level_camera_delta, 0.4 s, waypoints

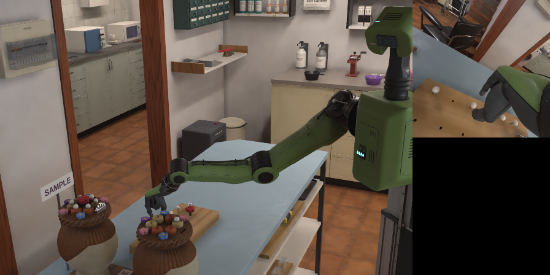R -200 847 1571, 0 100 0, -80 0 60, 21, tips 15 22 124, 15 72 126, 7 44 75, -10 40 66. Base. Camera 1734, -1 33 94, 100 3 0

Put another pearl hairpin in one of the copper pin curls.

R499527501500496500489t500506500i501490500m500500500r500500500 B500500500
